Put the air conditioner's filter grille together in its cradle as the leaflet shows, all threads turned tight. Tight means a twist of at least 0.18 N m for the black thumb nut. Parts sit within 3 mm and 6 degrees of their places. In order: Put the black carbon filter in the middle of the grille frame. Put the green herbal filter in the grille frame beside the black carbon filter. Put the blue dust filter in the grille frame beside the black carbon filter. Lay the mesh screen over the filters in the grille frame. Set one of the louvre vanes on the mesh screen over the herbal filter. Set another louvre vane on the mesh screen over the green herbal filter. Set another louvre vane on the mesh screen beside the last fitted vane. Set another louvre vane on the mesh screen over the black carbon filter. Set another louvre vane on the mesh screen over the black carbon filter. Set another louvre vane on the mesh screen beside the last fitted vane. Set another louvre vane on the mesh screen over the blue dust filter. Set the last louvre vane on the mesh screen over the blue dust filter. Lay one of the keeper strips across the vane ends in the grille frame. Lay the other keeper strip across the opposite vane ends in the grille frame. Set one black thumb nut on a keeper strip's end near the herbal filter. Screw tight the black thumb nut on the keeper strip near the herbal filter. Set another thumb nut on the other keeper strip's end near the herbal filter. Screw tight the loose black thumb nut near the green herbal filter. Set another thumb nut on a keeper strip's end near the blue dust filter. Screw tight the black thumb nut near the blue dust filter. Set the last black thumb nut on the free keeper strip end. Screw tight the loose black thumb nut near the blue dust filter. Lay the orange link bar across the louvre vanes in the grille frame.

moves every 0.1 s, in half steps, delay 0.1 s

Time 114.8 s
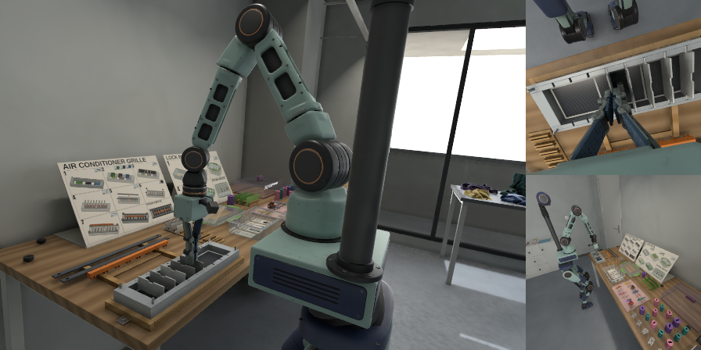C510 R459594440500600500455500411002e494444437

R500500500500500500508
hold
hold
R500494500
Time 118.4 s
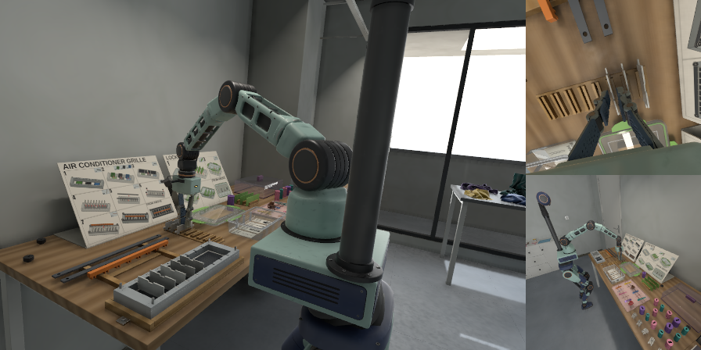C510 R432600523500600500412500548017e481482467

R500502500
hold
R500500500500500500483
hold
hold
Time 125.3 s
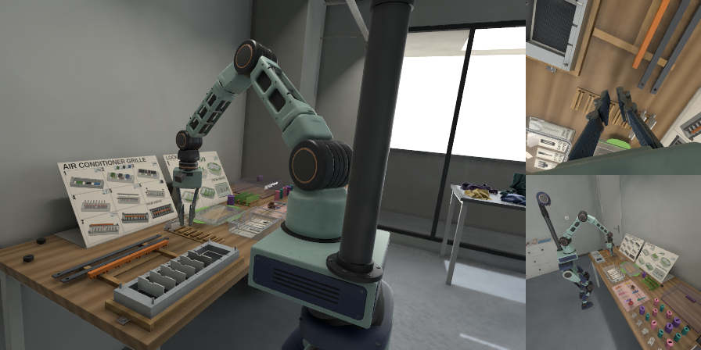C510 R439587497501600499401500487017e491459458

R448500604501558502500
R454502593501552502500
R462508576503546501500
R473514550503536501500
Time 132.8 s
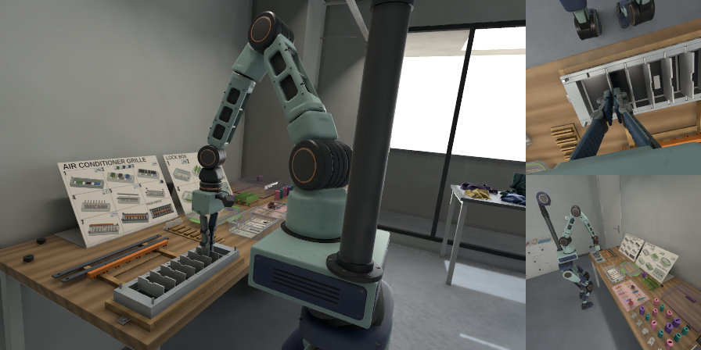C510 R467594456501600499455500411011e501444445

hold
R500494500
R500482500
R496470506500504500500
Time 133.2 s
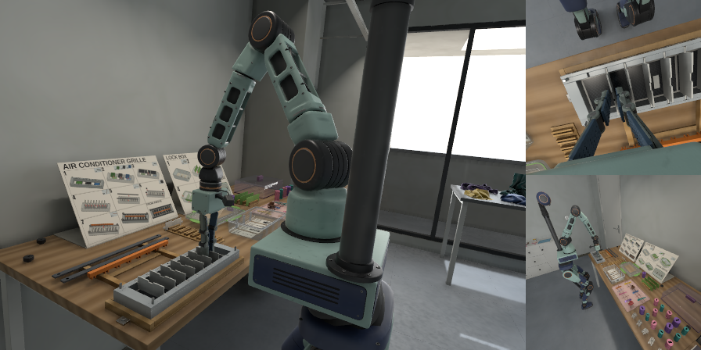C510 R467593456501600499455500411014e502444445

R487468521500512500500
R470474543500526500500
R456488566500540500500
R442498585500550500500
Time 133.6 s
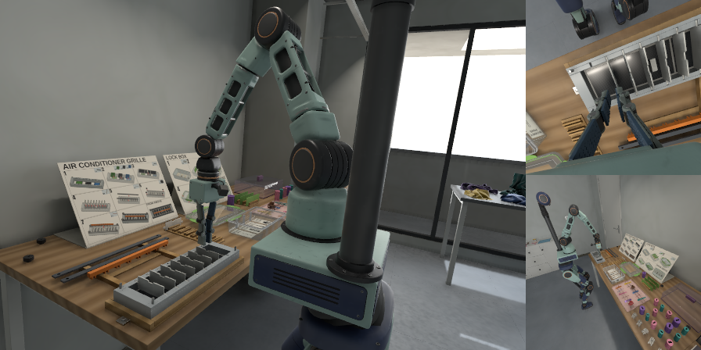C510 R463587462500600500443500418014e505442444

R437500593500556500500
R435500599501558502500
R435500599503558501500
R433500599503558501503
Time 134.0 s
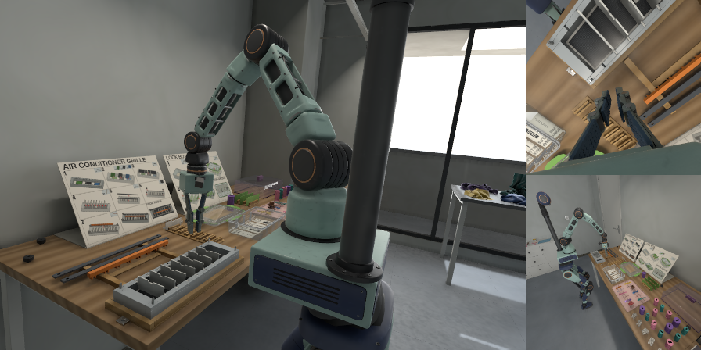C510 R449587483500600499414500449014e499449452

R431500600503560501503
R434500597501560502500e461562536
R434500597501558502500
R436500600503558501500
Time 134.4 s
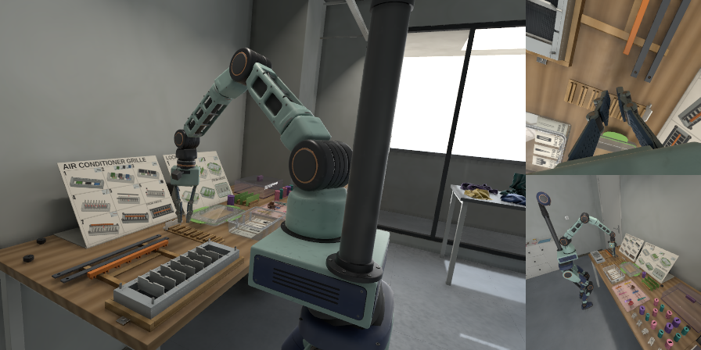C510 R435587505501600499400500492017e489462459

R432500597503558501500
R439504588503554503500
R451508575503546503500
R468514552503536501500
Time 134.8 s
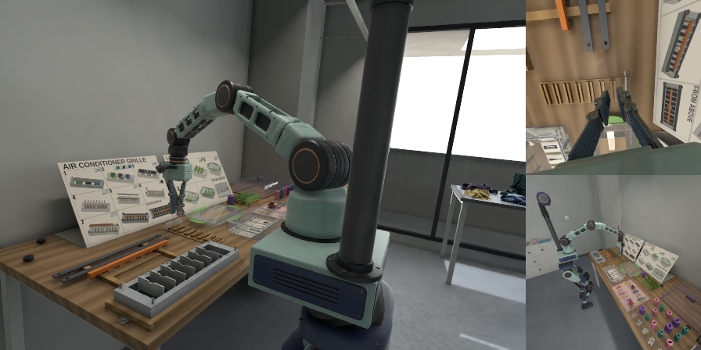C510 R422588525501600499406501533017e479482466

R481518527503524501500
R493518509503514501500
hold
hold
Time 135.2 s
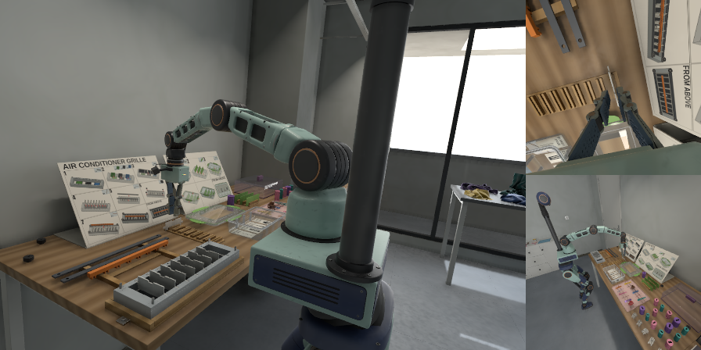C510 R419591530501600500412501548017e475495468

R499500503
hold
hold
R500508500
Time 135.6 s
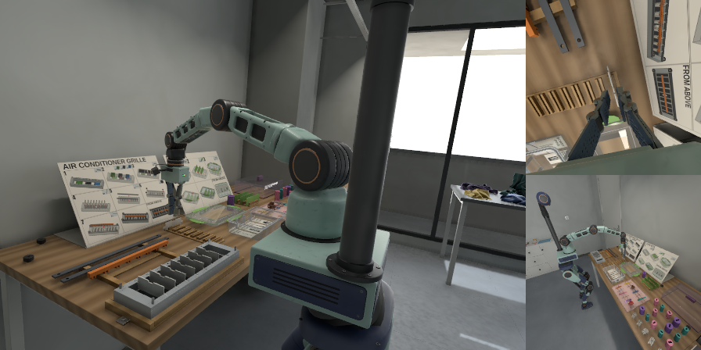C510 R418591530500600500412500548017e475495468

R500516500
R498528501
R498534501
R500534500
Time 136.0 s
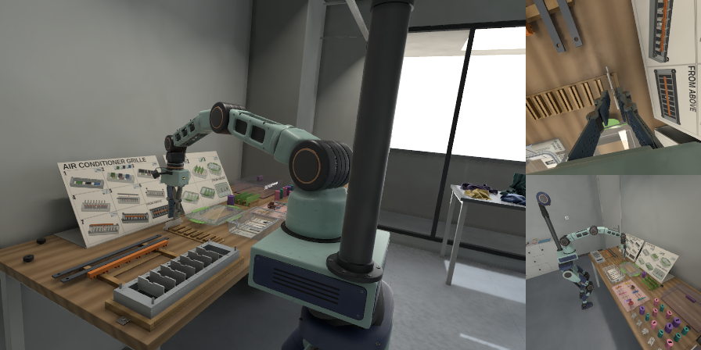C510 R418595530500600500412500548017e475497469

R500522500
R500512500
R500506500
hold
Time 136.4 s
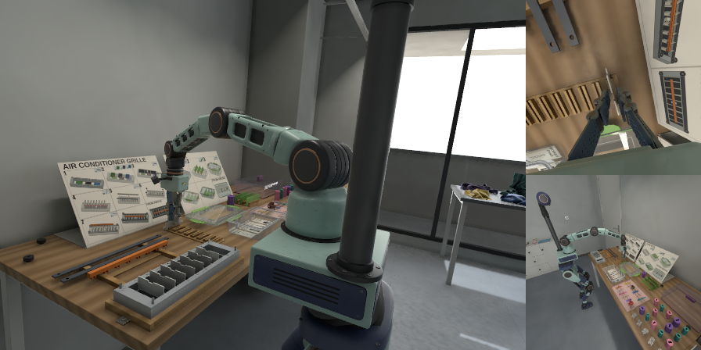C510 R418600530500600500412500548017e474500469

hold
R500500500500500500483
hold
hold
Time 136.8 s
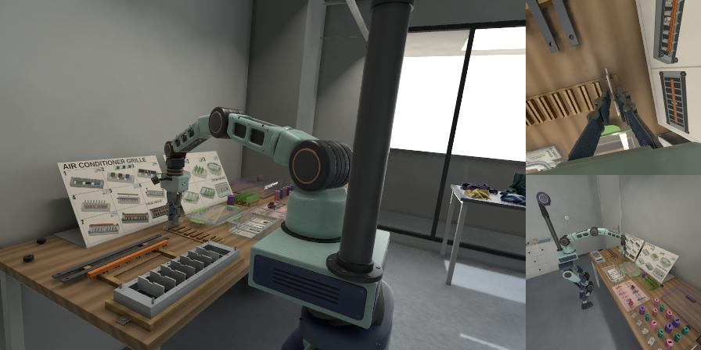C510 R418600530500600500412500548011e474500469

hold
hold
hold
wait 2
R500488500
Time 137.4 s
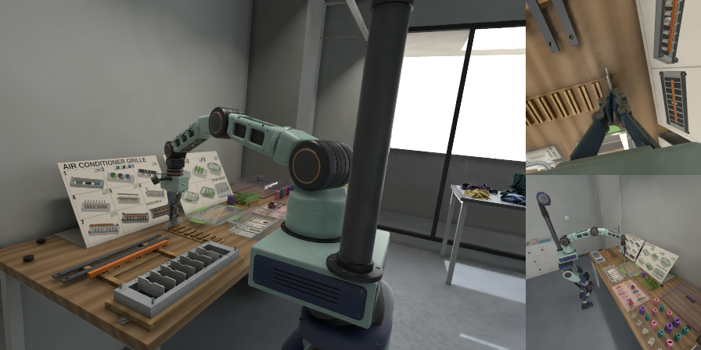C510 R418600530500600500412500548002e474500469

R500472500
R502446499
R506430493500496500500
R522434474500480500500
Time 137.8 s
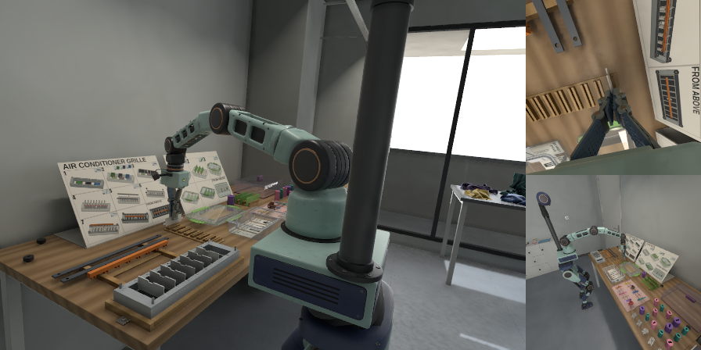C510 R418594530500600500412500548002e475496468

R541454448500464500500
R556476431499452498500e546394476
R563492422499446498500
R566502419497444499500
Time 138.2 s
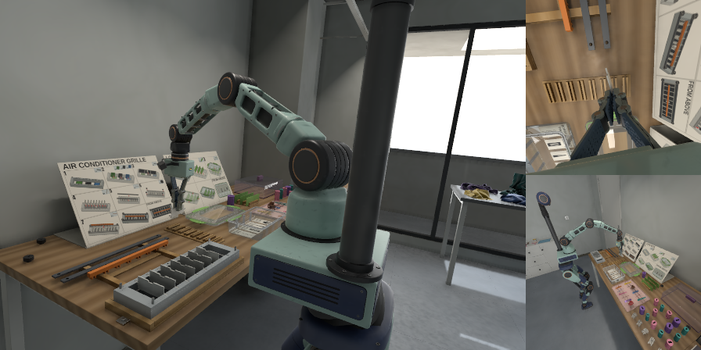C510 R426583520499600501403499526002e482474464

R566500419497444499500
R568500418498444496500
R566500419498446496500
R567502420497444497500
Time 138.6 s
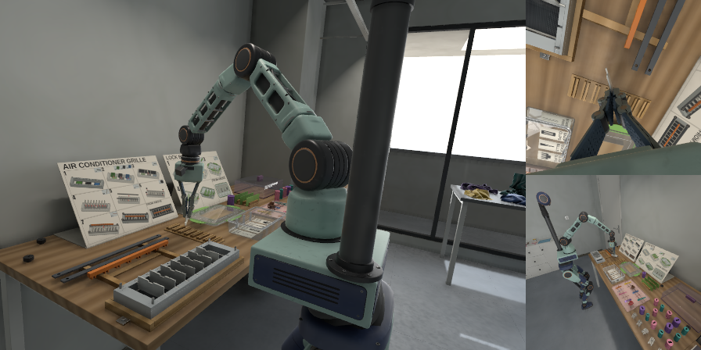C510 R440583502499600501401499483002e493458457

R566500419497442499500
R567500420499444498500
R568500420499444498500
R565500421499444498500
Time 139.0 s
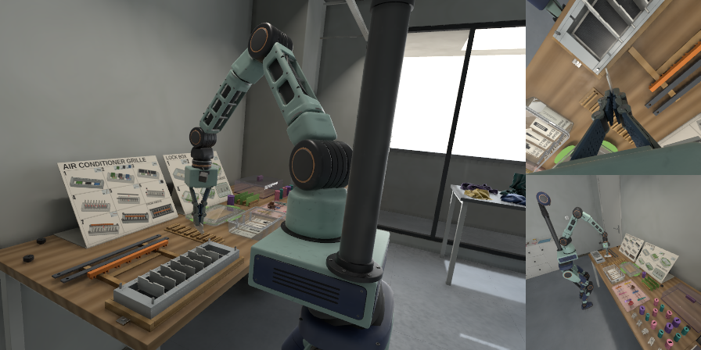C510 R455583484499600501418500443002e502447451

R563502422499446498500
R554512432499454498500
R545520447497462499500
R525526470497478499500
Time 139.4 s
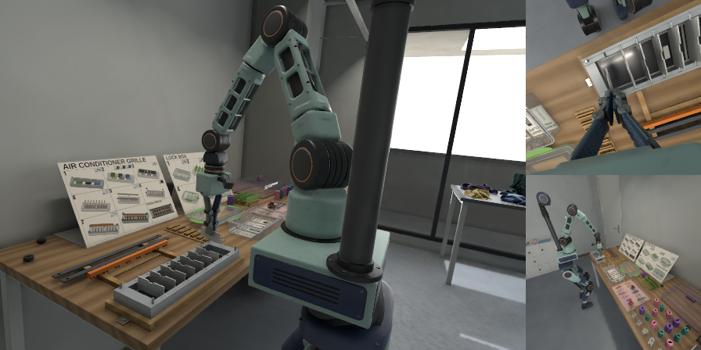C510 R468584468499600501446501416002e509440444

R509526490e492512516
R501518497e493510514
Re498504505
hold
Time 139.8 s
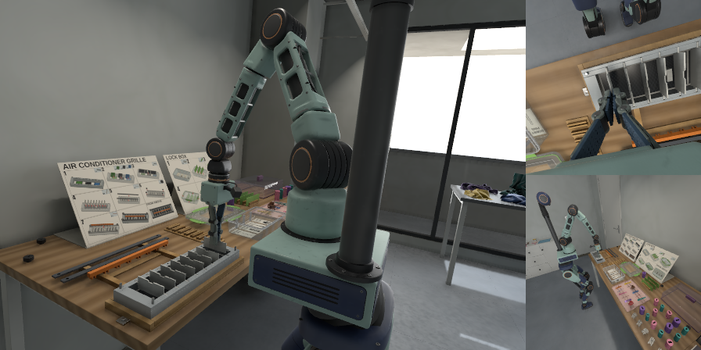C510 R471589464500600500455500411002e509442446

hold
hold
R500504500
R500510500
R500512500
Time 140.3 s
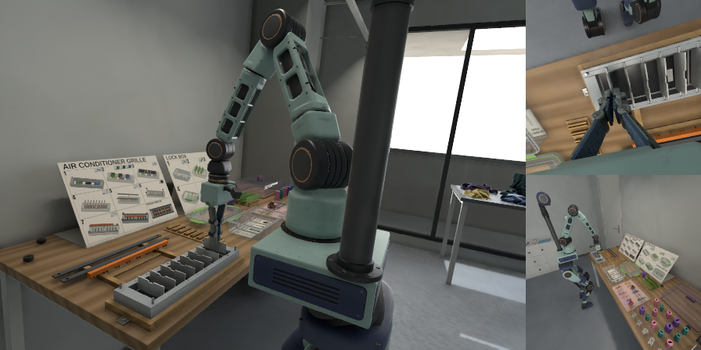C510 R471590464500600500454500411002e508442446

R500510500
R500510500
R500512500
R500512500
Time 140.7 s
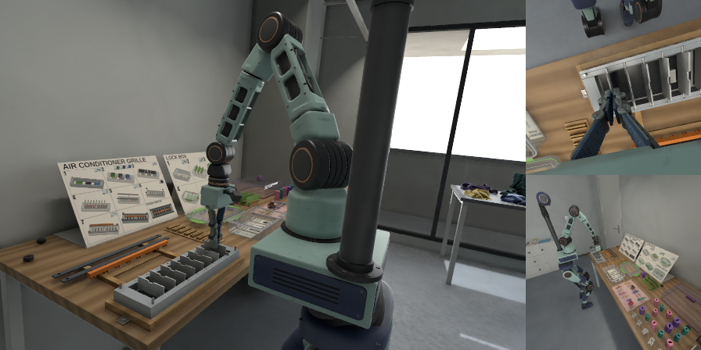C510 R471592464500600500454500411002e507443447

R500512500
R500508500
hold
R500500500
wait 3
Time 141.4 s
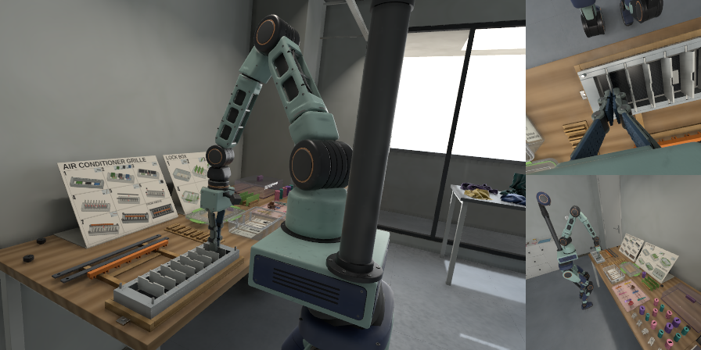C510 R471594464500600500454500411002e505444448

hold
hold
R500500500500500500510
R500500500500500500508
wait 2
R500496500
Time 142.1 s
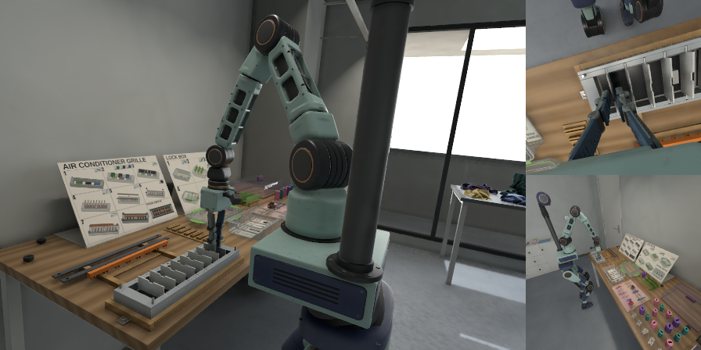C510 R471594464500600500454500411014e505444448

R500484500
R496472500500496500500
R481468501500488500500
R463472505500476500503
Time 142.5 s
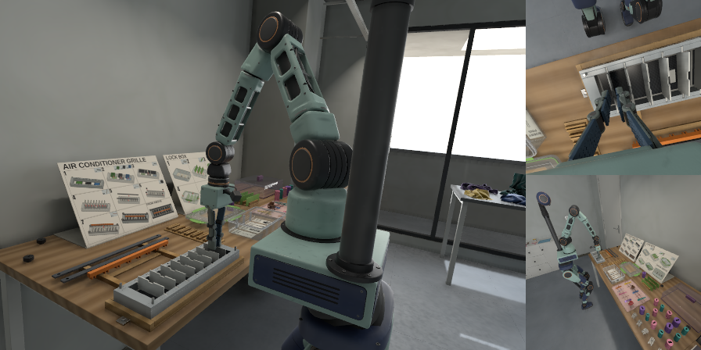C510 R471591464500600500455500411014e507443447

R442484507500460500500
R427496507500450500504
R418502506500446500500
R414500507500442500500
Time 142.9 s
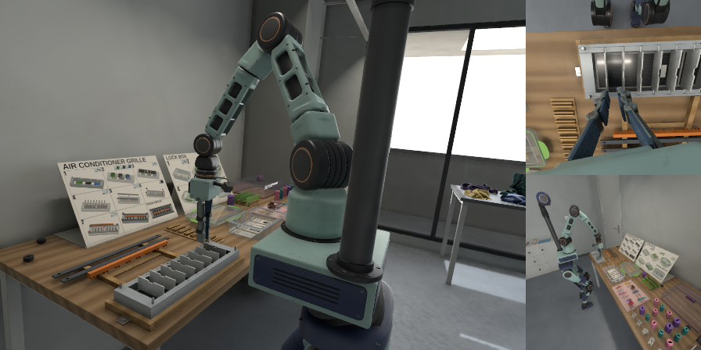C510 R459587465500600500481500402018e506444449

R414500507500442500500
R414500507501444502504
R416500507501444502500
R414500507501444502500
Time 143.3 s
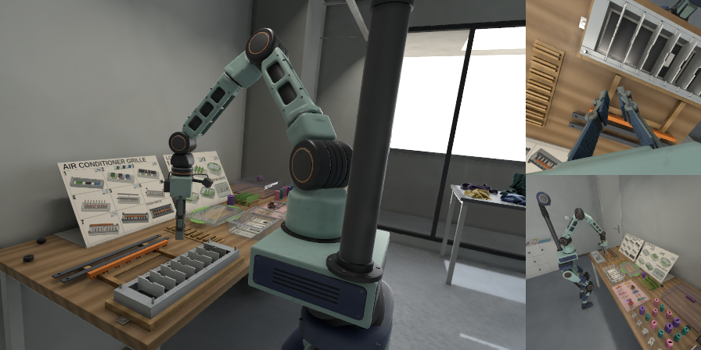C510 R441587467500600499524499403022e499452455

R414500507503444501500
R417500508503444501504
R417500508501444502500e464554523
R425506507501446502500e466556523
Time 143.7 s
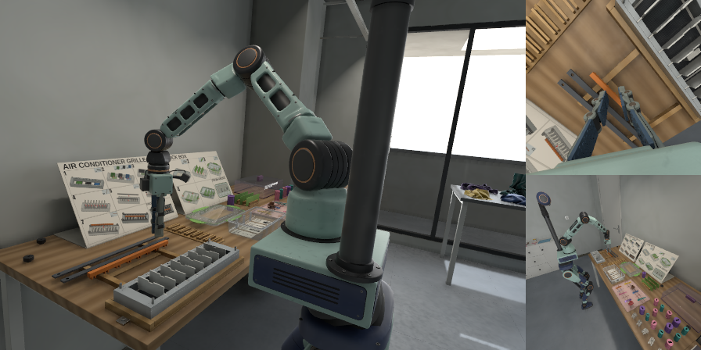C510 R422587469501600500563500422026e490462460

R448516504501454502500
R466522501501462502500
R484522502501474502500
R496518500501486502500
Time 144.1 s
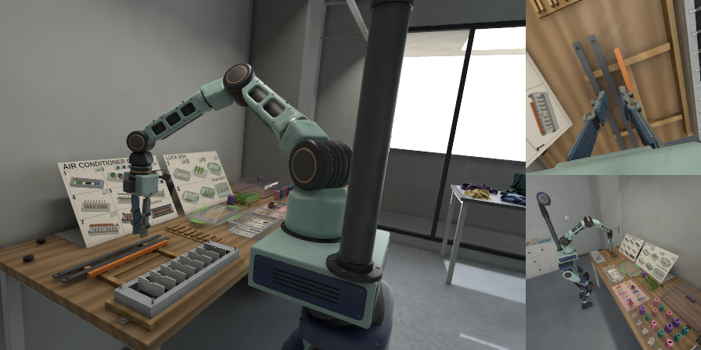C510 R410590470501600500586499449026e484473464

R500508500
hold
hold
R497504493
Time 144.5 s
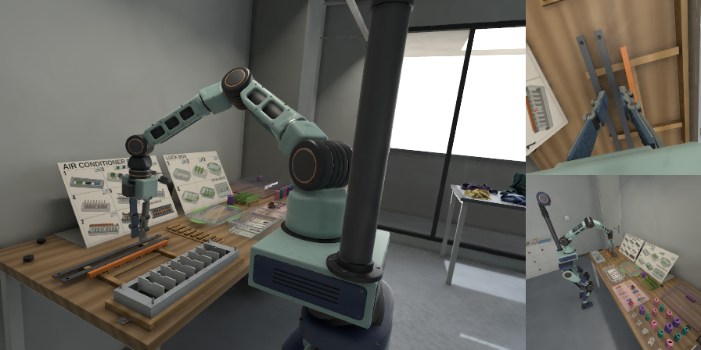C510 R409592470500600500589500455026e483475465

R492510482
R485518469
R481524460
R480528456
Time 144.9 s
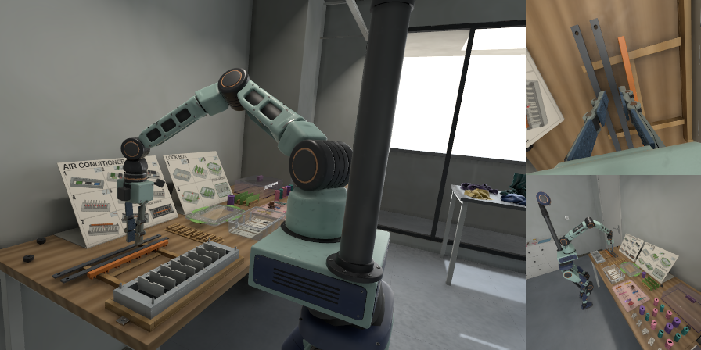C510 R407595465500600500589500454026e481476464

R481528458500498500500
R486524471
R494520485
R498514496
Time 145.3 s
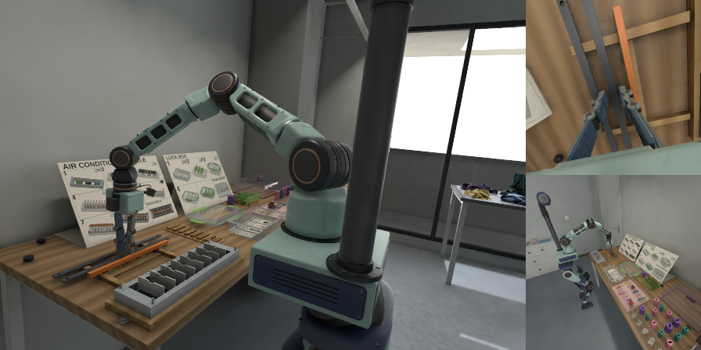C510 R403601458500600500589500455026e475479460

R500506500
R500502500
R502500499500500500474
hold
